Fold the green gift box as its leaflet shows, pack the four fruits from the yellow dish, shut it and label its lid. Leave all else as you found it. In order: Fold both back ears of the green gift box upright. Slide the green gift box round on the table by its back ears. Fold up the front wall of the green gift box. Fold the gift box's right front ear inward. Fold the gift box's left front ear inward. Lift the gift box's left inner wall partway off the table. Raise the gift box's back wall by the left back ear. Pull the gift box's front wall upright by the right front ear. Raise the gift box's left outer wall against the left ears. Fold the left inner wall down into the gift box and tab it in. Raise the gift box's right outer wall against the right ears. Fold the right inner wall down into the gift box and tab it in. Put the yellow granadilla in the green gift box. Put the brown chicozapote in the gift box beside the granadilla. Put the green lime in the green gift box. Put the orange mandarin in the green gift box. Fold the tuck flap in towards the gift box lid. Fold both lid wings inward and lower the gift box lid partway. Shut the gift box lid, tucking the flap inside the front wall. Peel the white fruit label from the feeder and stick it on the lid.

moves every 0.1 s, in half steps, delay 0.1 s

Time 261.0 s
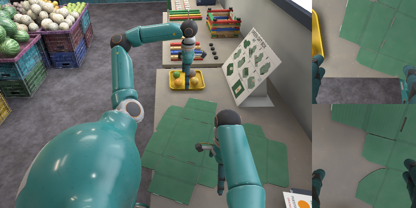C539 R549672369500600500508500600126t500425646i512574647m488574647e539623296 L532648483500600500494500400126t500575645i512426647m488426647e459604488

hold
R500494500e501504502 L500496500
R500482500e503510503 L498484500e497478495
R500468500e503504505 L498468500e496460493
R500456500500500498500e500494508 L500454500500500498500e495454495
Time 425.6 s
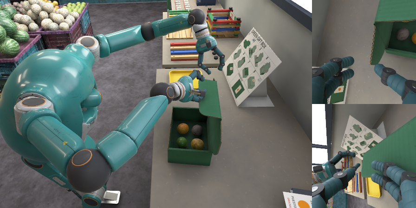C539 R539622428563537568497589454029t500476645i512522646m488521646e460606327 L562634476534585460406534492032t500526645i512476646m488476646e487613541

R475482476472476487500i500503500 L500502500
R474486471473478485500i500500501
R472486471473478485500i500498500m500501500
R472488471473478485500m500498500
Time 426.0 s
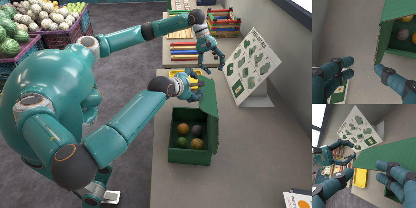C539 R534618423556545570515577438036t500474645i512526647m488528646e455598324 L562634476534585460406534493032t500526645i512476646m488476646e487613541

R475490467471476485500m500497501
R482494465471476485500
R491496461473478485500
R500502459473478485500m500499500
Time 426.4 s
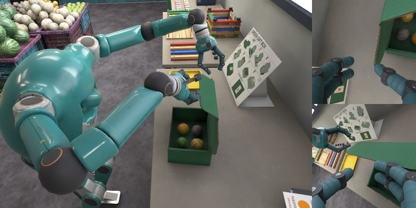C539 R529616415549554568534560428034t500474645i512525646m488525647e451597321 L562634476534585460406534492032t500526645i512476646m488476646e487613541

R509506455473478485500
R513508454472478487500
R513508454473478485500
R513508456473478485500
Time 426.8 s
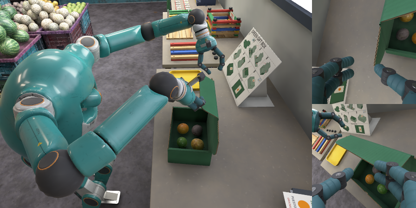C539 R530618405544563564551541424034t500474645i512525646m488525647e450597320 L562634476534585460406534492032t500526645i512476646m488476646e487613541

R513508454473478485500
R513506454473478485500e500494500
R513508454471478485500e498494501
R511508453471478485500e500492502
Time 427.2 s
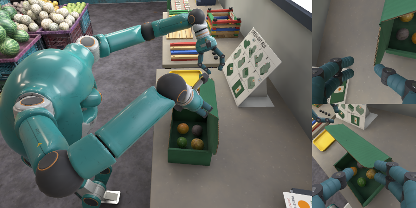C539 R532619395541571558567520428034t500474645i512525646m488525647e450598319 L562634476534585460406534492032t500526645i512476646m488476646e487613541

R513512454472478487500
R518510457473478485500
R525518463473478485500
R533524467473478485500
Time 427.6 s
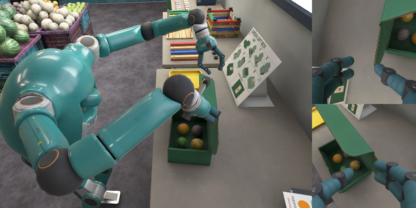C539 R536622385540578549579498439034t500474645i512525646m488525647e450597320 L562634476534585460406534492032t500526645i512476646m488476646e487613541

R538528470473478485500
R541532473473478485500
R542532471473478485500
R542532471473480485500
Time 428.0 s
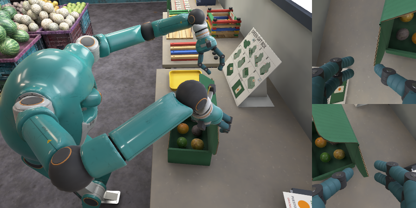C539 R544628379541583539587478455034t500474645i512525646m488525647e455598323 L562634476534585460406534492032t500526645i512476646m488476646e487613541

R537528474475482486500
R523518483483488492500
hold
hold
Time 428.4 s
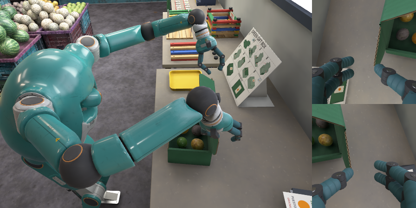C539 R550633374542585531589467470034t500474645i512525646m488525647e458600326 L562634476534585460406534492032t500526645i512476646m488476646e487613541

hold
R485510505498502491500t500504500i500495500m500494500 L488510497500498492500t500495500i500504500m500504500
R471520510497504485500 L477520494499498485500
R476528513t500504500i500495500m500494500 L478528489500500490500i500505500m500504500
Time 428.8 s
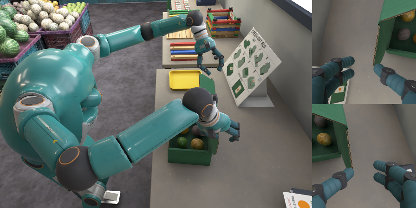C539 R548635374546583530588463469029t500476645i512522646m488522647e457600324 L561636476538584460408538492028t500523645i512477646m488478646e486613543

R492532517t500504500i500495500m500494499 L491532486t500495500i500504500m500504500
R502540517t500504500i500495500m500494500 L500540484i500504500m500504500
R504540517500500500500t500504500i500495500m500495500e507510504 L500540484t500496500i500504500m500504500
R501532515t500504500i500495500m500495500e505504503 L497534485t500496500i500504500m500504500
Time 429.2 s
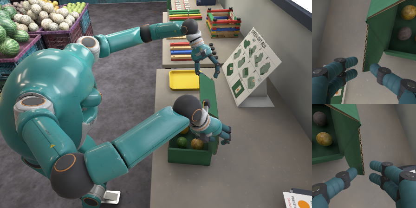C539 R546642377549582529586460469018t500481645i512517646m488515647e454603322 L558643473540583460409540492018t500518645i512482646m488482646e484617546

R499522512t500504500i500495500m500495500 L498522489t500496500i500504500m500504500
Rt500504500i500495500m500495500 L499512496t500496500i500505500m500504500
Rt500504500i500495500m500495500 Lt500496500i500505500m500505500
Rt500504500i500495500m500494500 Lt500496500i500505500m500505500
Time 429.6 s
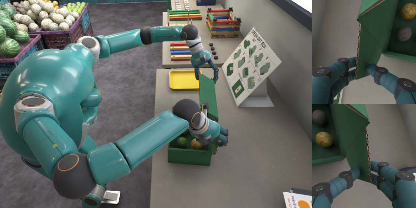C539 R547646379549582529586460469008t500485645i512511647m488510647e455604322 L558647471540583460409540492009t500513645i512487646m488487646e485620545

Rt500504500i500495500 Lt500496500i500505500m500505500
R500502500t500504500i500495500 Lt500496500i500505500m500505500
Rt500502499i500499499m500497498 Lt500501500i500502500m500501500
Rt500505498i500497498m500494497 Lt500497499i500502499m500502499
Rt500508496i500494497m500492496 Lt500494497i500504498m500504498
R500500500 Lt500491496i500506497m500506497
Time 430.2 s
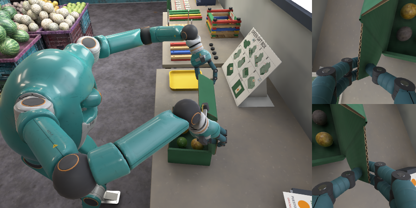C539 R547646379549582529586460469001t500489645i512507646m488506647e455604322 L558647471540583460409540492001t500510646i512492647m488491647e485620545

Rm500492497
Lt500492496i500506497m500506497
Lt500492497
Lm500506498
L500498498
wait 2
L500498500
hold
R496500501499508506500 L496498499501492504500
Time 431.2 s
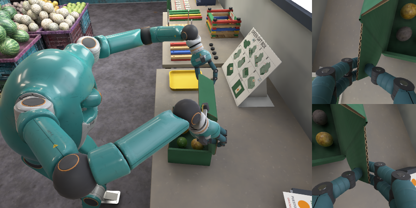C539 R546646379549582529586460469000t500489645i512506646m488506647e455604322 L558647471540583460409540492000t500509645i512492646m488492647e485620545

R488498505498520516500 L488498499505480514500
R486498509499528522500 L482498498508472520500
R484498508501530523500 L481496493505470522500
R483500510502530525500 L481498491503470523500
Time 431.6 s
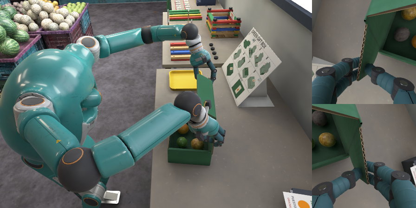C539 R544646380543588522585470456000t500489645i512505646m488506647e457602325 L555647471536588469407531479000t500509645i512493646m488491647e486618542

R484500515504532526500 L480498491502468525500i500505499m500508497
R486498517505532524500i500497499m500491496 L480500489502468525500
R486498517505530524500 L482498488500470525500
R488498518509530523500 L483498486496470524500i500504498m500510495
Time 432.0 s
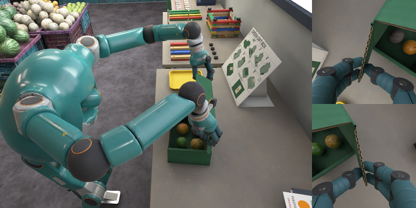C539 R540646382531594515576486436000t500490645i512505646m488507647e462600329 L552647470526594478411515458000t500508645i512493646m488490647e490615537

R490498518513530522500 L485498484492470525500
R491498519515530522500 L487500485490470526500
R492500517517528523500 L487500485490472524500
R492500517517528523500 L487500485490472524500
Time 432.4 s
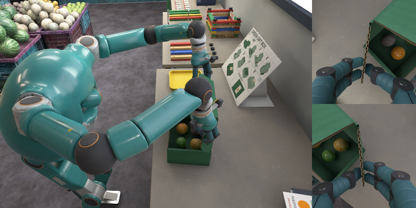C539 R538646385519596518560503420000t500490645i512506646m488506647e465599333 L549647468514597478421497438000t500508645i512493646m488491646e492614532

R492500515515530522500 L489500487490472526500m500508497
R494500515518530521500 L489502487486470523500
R492500517521530515500 L489502485483470519500
R492502517524530510500 L487504487480470516500
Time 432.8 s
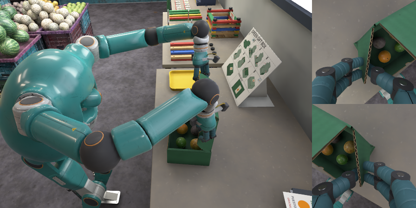C539 R536646388510596528540522411000t500489645i512506646m488506647e467600335 L546647465503596471439479424000t500508645i512493646m488491646e493615529

R492504517525530506500 L487506487478470513500
R490504516525530506500 L487506487476470513500
R490502516525530508500e479510475 L487506487476470513500
R490504516526530504500e476508472 L487508487475470510500
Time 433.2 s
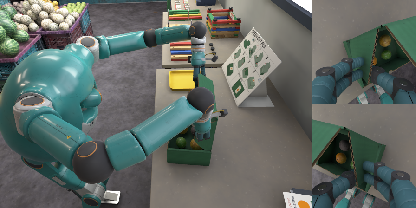C539 R534646392513590542518539410000t500488645i512506646m488506647e463603330 L543647462503590457460462417000t500509646i512493645m488492646e491619534

R488506516523528497500e467506465 L485510486476472505500
R486510517523528491500 L482514488476472496500i500503500m500506498
R483512519522528485500 L478516489476472490500
R481516518521526480500 L478520489475474486500
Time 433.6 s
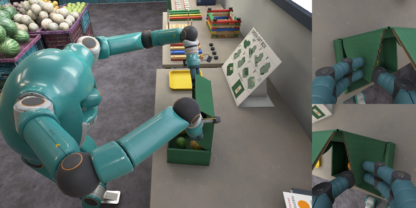C539 R532647395527581551500553415003t500486646i512506646m488506647e457605323 L540648459513582444478447418002t500512646i512492646m488492646e486624542

R481516518521526480500t500512495i500497499m500492497 L478520487473474483500
R480520516518520477500 L478524491478480480500t500487494m500506498e455522549
R475526510509510471500i500498500m500492497 L476530496486490474500e456518547
R470532505502500467500 L473536502491500467500
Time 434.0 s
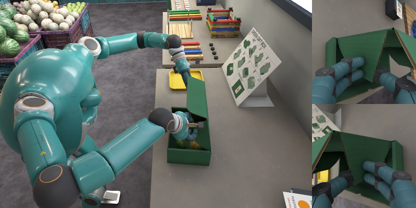C539 R528651398550569553497562422007t500483647i512506646m488507647e447605316 L535651457534570437483439423006t500515647i512492646m488491646e477629553

R469536503496494464500 L470540505494504464500i500503500m500505498
R471538501492492465500 L473540508499508463500
R474538498487490466500 L475542509504512464500
R479536495483488467500 L481540512511512463500
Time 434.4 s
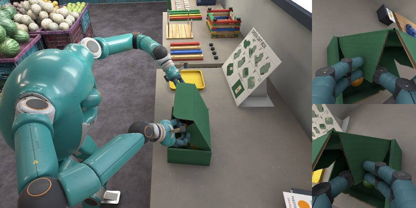C539 R521658399564558550515555418007t500484647i512507646m488508647e440609311 L529658458549558435464446424006t500514647i512492646m488490646e468633561

R481536493480488471500 L485540511512512466500
R487530495485490478500 L490534508510510474500
R495516497495494488500 L495520505505506487500
hold
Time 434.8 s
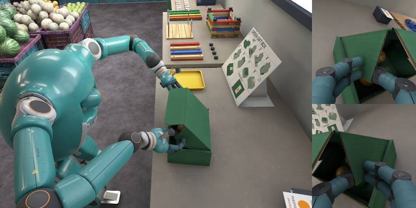C539 R518664398571552548530539413005t500486646i512507646m488508647e436617309 L525665460557552436449462423003t500511646i512491647m488490646e462637565

R502500500
Rt500513494
Rt500512495m500492497 L502504500t500494498i500502499m500504499
Rt500511495i500498499 L503504503t500499500i500501500m500501500
Ri500498500 L503506507t500501500i500498500m500498500
Rt500510496m500493498 L504506511t500502499i500497500m500497500
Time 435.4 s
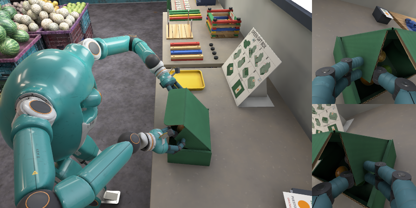C539 R517664398571551548530539413005t500486646i512507646m488508647e436617309 L525665461557552436448462423004t500512646i512491647m488490646e461638566

L504504511t500503499i500495500m500496500
Ri500499500 L501502513t500506499i500491500m500492500
L484502515t500515499i500484500m500484500
L457502518t500524498i500478500m500478500
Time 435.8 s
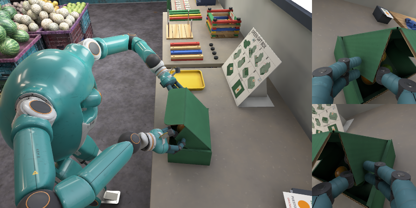C539 R518664398571551548530539413005t500486646i512507647m488508647e436617309 L526665463556552436448462424015t500519646i512486647m488485646e460636567

R500502500502500500500 L446500528500496502500t500532497i500474500m500474501
L457498541500488510500t500526499i500473500m500472500e457456533
R500502500 L477494552500480518500t500514501i500480500m500481500
L492490558501476523500t500504501
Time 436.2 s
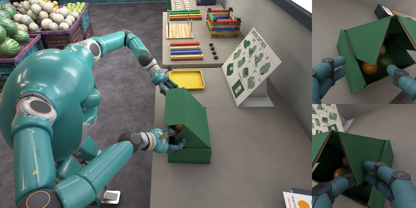C539 R518664398571552547530539413004t500486646i512507647m488508647e436617309 L517665469557554438452460422076t500551644i512458647m488457647e452631573

L503488550502474525500
L508480537502472525500
L510472519502472525500
L508466502502472525500
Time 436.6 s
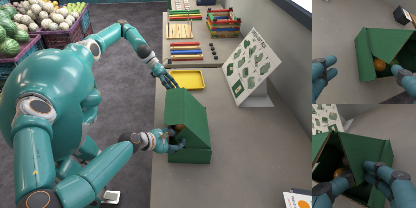C539 R518664398571551548530539413004t500486646i512507647m488508647e436617309 L516662480558565450477455414090t500554645i512447647m488447647e449619575

L508460492502472525500
L509460490502472525500
L509460490502472525500
L509460488502472525500
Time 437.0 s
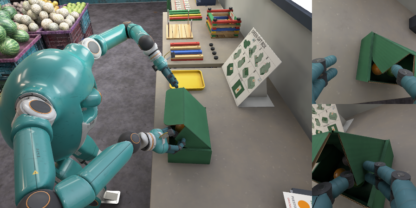C539 R518664398571552548530539413004t500486646i512507647m488508647e436617309 L518654480554576463504454411090t500554645i512447647m488447647e459621570

L509462488502474525500
L509462490502474525500
L509460490500472525500
L511460488500472525500
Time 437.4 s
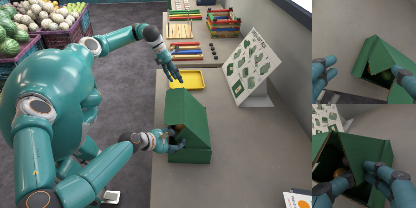C539 R518664398571552548530539413004t500486646i512507647m488508647e436617309 L520646477545586475530459414090t500554645i512447647m488447647e473620559

L511462486502472525500
L508468483502472525500e538462453
L508476475502472525500e531448456
L508484465502472525500e530448452
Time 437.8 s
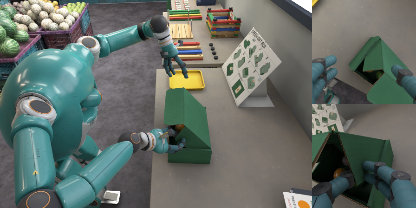C539 R518664398571552548530539413004t500486646i512507647m488508647e436617309 L522638475532593484555468423090t500554645i512447647m488447647e482614549

L506494456502474525500e529454447
L505500452502474525500e525456448
L505502452500472525500e526468441
L505504452500472525500e522470443
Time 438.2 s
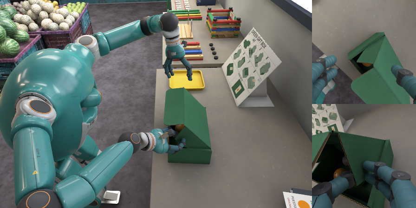C539 R518664398571552548530539413004t500486646i512507647m488508647e436617309 L523636466516598491575482436090t500554645i512447647m488447647e488603537

L508504450502472525500e521474439
L508500450502472525500e519482439
L505504452500474525500e516484440
L505506454500474525500e514488442
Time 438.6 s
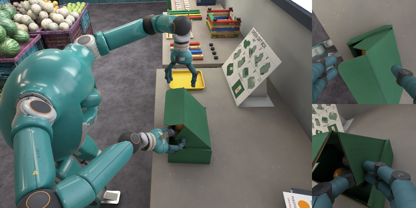C539 R518664398571552548530539413004t500486646i512507647m488508647e436617309 L524637456499600494589498454090t500554645i512447647m488447647e493598524

L505514454502472525500e514502440
L506524458502472525500e513514446
L505534460500472525500
L505540462500472525500
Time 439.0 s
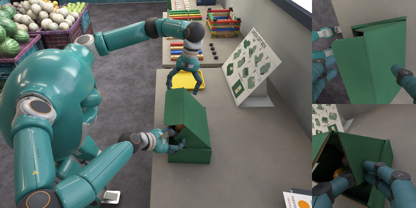C539 R518664398571552548530539413004t500486646i512507647m488508647e436617309 L525639446482598493595516473090t500554645i512447647m488447647e496598511

L505532472502480519500
L503516488502490509500
L500504498
hold
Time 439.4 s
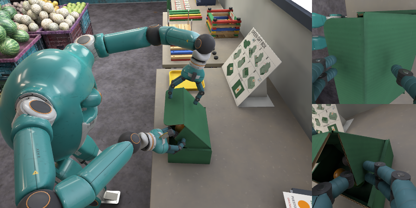C539 R518664398571552548530539413004t500486646i512507647m488508647e436617309 L525646440470595491595529488090t500554645i512447647m488447647e497602503

L500500500
R500500498t500504498m500497499 L498506501498498500500
R501502496t500501500m500500501 L493514504500492500500
R499502494t500499500i500502500m500502500 L492518506500490500500
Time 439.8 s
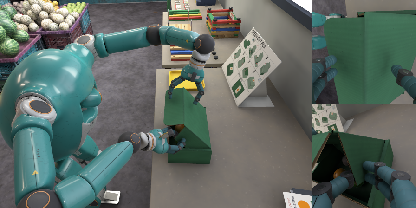C539 R518664398571552548530539413004t500486646i512507647m488508647e436617309 L525646441470595490595529488090t500554645i512447647m488447647e497603504

R500502490t500498500i500503500m500503500 L495514503
R500500490t500497499i500505500m500504499 L496510501
R496500489t500494499i500510500m500510499 L496506499500500498500
R480500491t500485498i500517500m500517499 L496504499i500500499
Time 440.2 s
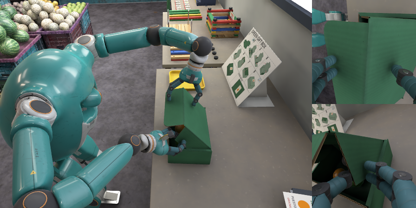C539 R518664396571551548530539413011t500482647i512509647m488511647e435616308 L523649441470595489595529493090t500554645i512447647m488447647e497604507

R452500493t500479498i500520500m500519500 L498502501499500498500
R440498475t500485499
R449494447t500498500m500507500e419464477
R473492432500498502500e424460484
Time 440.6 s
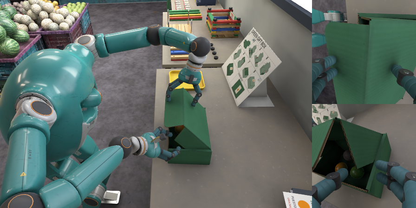C539 R509664393571551548530539413049t500463645i512529647m488529647e427614306 L523650442472595488596528493090t500554645i512446646m488447647e497604509

R503492437500496508500t500505501
R529486449502496511500 Li500500501
R542488469503498513500t500501500
R546492486505498515500
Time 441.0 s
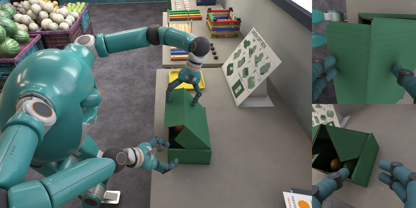C539 R508662380568554550530541414048t500467646i512532647m488532647e416605304 L523649441472595488596527493091t500555645i512446646m488447647e497604509

R548494497505496515500
R548492497505496515500 Li500501500
R563492496505496522500
R585490498505494530500
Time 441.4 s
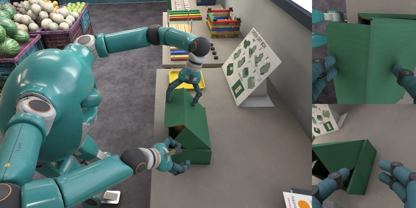C539 R518661377560560553527547416047t500467645i512532647m488532647e424605306 L523650442472595489596527493091t500555645i512446647m488447647e497604508

R595494516509492533500 Lt500499501i500501500
R591502542509492531500
R585510559507494530500
R585512567507494530500
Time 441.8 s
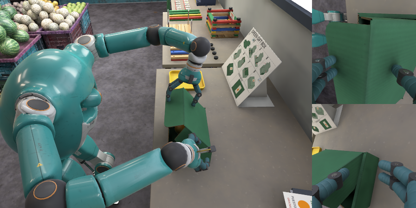C539 R537660381542568560519557420047t500467645i512532647m488532647e445613314 L523650441472595489596527493090t500554646i512446647m488447647e497604509

R578514568506494528500 Lt500499500
R571514566506496526500
R558514567505498522500
R538514575503498513500
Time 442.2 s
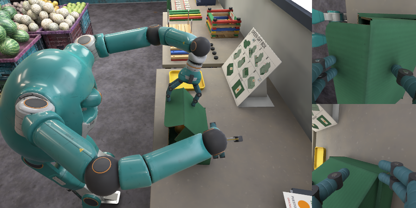C539 R553663396524572565510565425047t500467645i512532647m488532647e468619335 L523650441472595489596527493090t500554646i512446647m488447647e497604509

R522514581
R511512585
R506512586
R506510588 Lt500499499i500502500
